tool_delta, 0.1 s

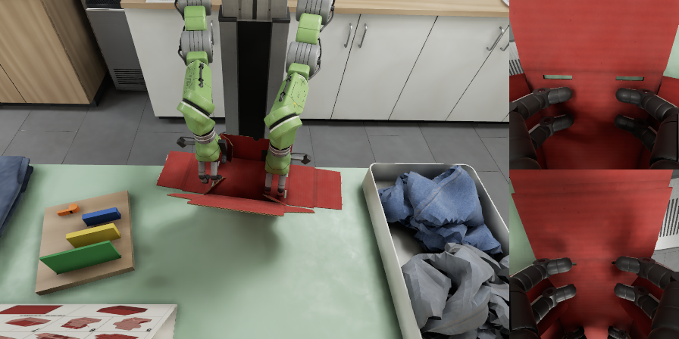R -98 771 608, 14 99 -2, 15 0 99, 48, tips 19 -32 130, 18 32 131, -18 32 130, -18 -30 131. L 84 789 582, 0 100 -1, -14 -1 -99, 48, tips 18 31 131, 18 -32 130, -18 -32 130, -18 33 131. Base. Camera 1590, 2 78 62, 100 -3 0

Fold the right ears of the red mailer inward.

R479478515499500500501t500500500i500500500m500500500r500501499 L500498519501500499502t500502501i500502503m500503503r500504503 B500500500
